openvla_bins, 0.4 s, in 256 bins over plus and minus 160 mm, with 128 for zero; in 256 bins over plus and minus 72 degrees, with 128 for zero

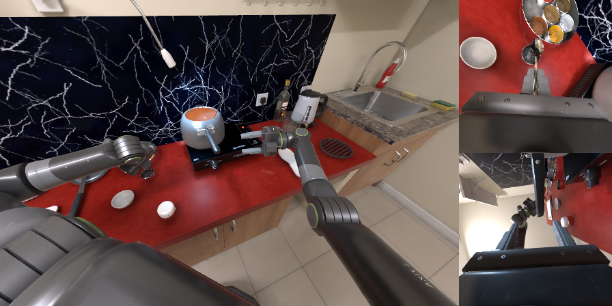R 59 -35 595, -99 9 5, 11 75 66, 65. L -354 50 629, -31 29 91, 46 -79 41, 6. Camera 1417, 0 -73 -68

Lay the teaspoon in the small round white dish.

168 131 112 128 128 126 152 100 198 104 109 111 134 0
